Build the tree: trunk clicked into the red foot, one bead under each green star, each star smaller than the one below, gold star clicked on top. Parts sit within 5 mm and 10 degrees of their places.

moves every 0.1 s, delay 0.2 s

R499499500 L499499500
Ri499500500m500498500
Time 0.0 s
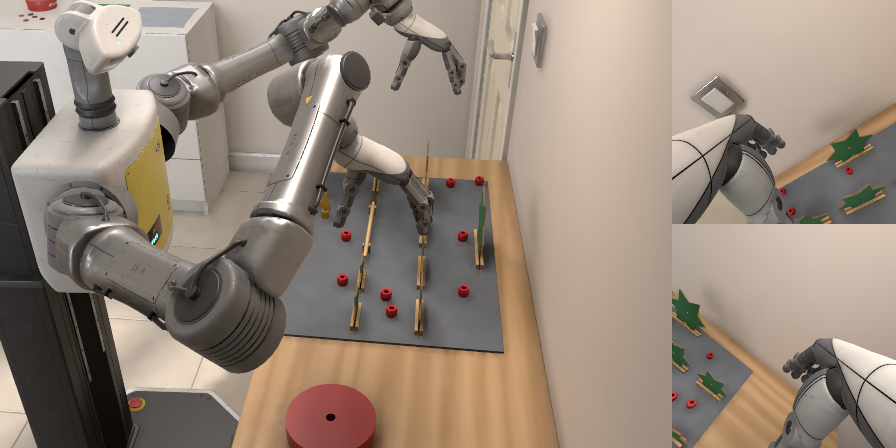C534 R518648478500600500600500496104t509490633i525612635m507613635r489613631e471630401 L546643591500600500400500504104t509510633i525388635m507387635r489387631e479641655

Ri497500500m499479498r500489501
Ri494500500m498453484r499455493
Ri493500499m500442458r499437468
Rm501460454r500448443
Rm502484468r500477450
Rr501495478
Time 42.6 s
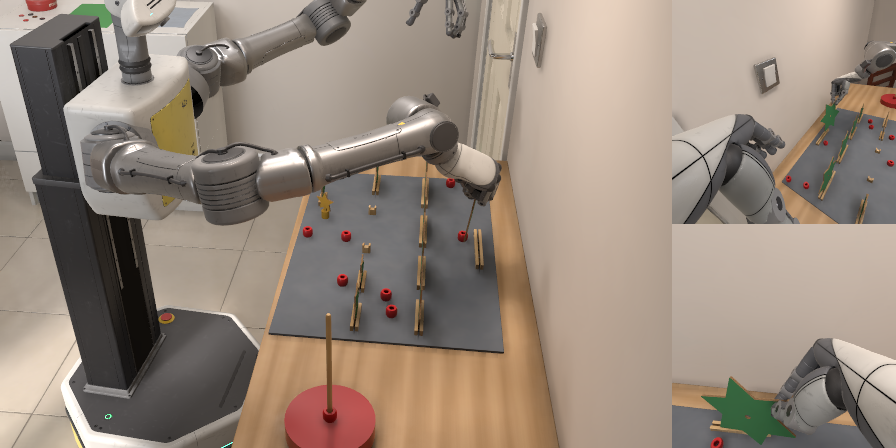C534 R565676540513588545592506462000t517544634i518556635m507547570r489545562e460638486 L555636664472590468426501567104t509510633i525388635m506387635r489387631e492651722

R461478454520517506500t503526488r500502499
R460481454519517507500t503526488
R460482453519516507500t503526488
R459483452519515506500t503526488
R459484452519515506500t503526488
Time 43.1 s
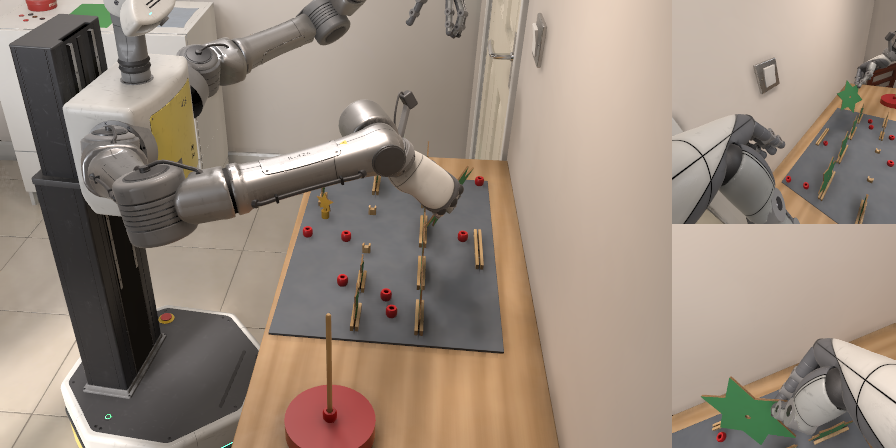C534 R545663517524569568573534440000t517544634i518556635m507548568r489547560e436636469 L555636664472590468426501567104t509510633i525388635m506387635r489387631e492651722

R459486452518515506500t503526488
R459487451518514506500t503526488
R459488451518514507500t503526488e458499494
R459489451519514507500t503526488e460497497
R459491451519514506500t503526488
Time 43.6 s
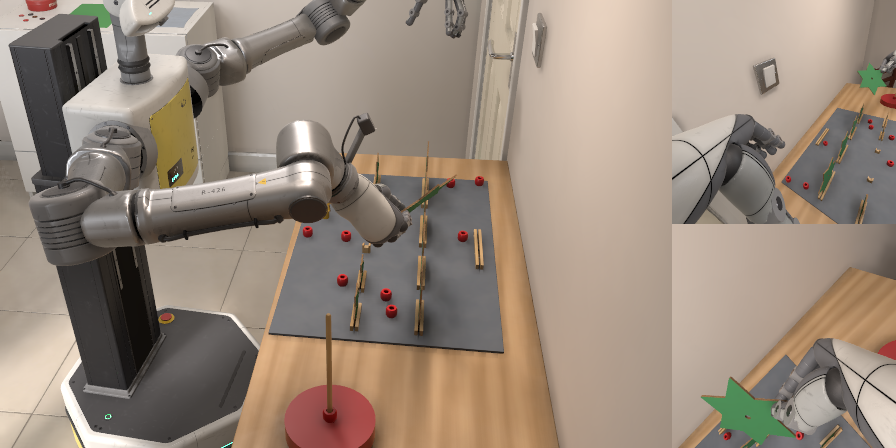C534 R525655491539547579550562439000t517544634i518556635m507548568r489547560e410637460 L554636664472590468426501567104t509510633i525388635m506387635r489387631e492651722

R459494451518514507500t503526488
R459495451518514507500t503526488
R460496451519514507500t503526488
R460499451519514508500t503526488
R460502452519515508500t503526488
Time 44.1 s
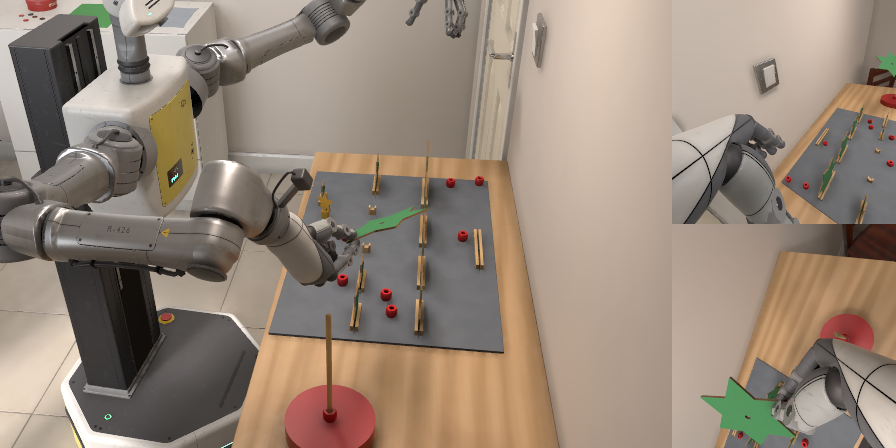C534 R507651467554528579527583452000t517544634i518556635m507548568r489547560e388636459 L554636664472590468426501567104t509510633i525388635m506387635r489387631e492651722

R462505455519515509500t503526488
R465508458519515509500t503526488
R472513466517513509500t503526488
R479517475514511507500t503526488
R489519487508506504500t503526488
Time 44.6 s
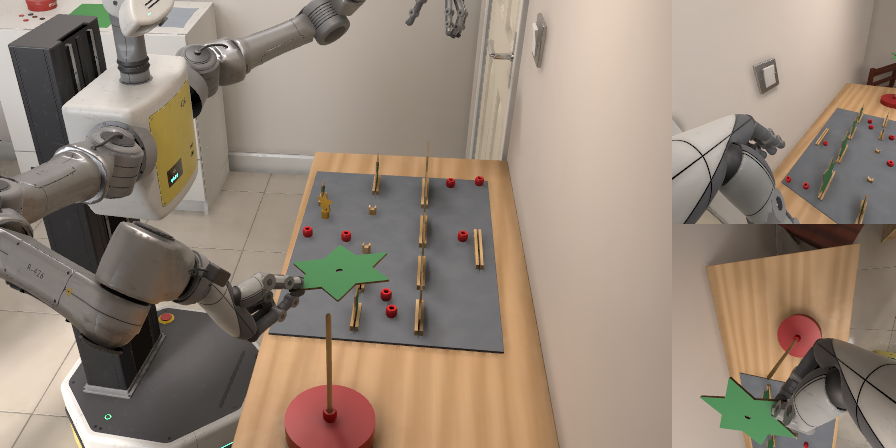C534 R486653438574510567501599484000t517544634i518556635m507548568r489547560e378636460 L554636663472590468426501567104t509510633i525388635m506387635r489387631e492651722

R496517496503502502500t503526488
R499510501t503526488
Rt503526488
Rt503526488
Rt503526488
